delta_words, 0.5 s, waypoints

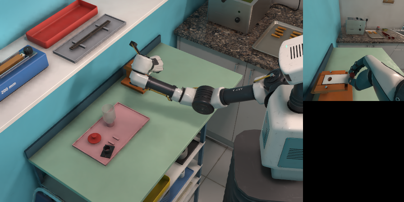R -39 1203 1434, -29 84 46, 83 -1 55, 10, tips 15 32 124, 24 56 125, 6 58 125, -10 43 56, -22 42 51. Base. Camera 2244, -2 71 71, 100 2 0

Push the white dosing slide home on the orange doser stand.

R left 2 away 2 tipaway 0 close 10t502510497i498495498m500497498r500500500l501500500 B500500500
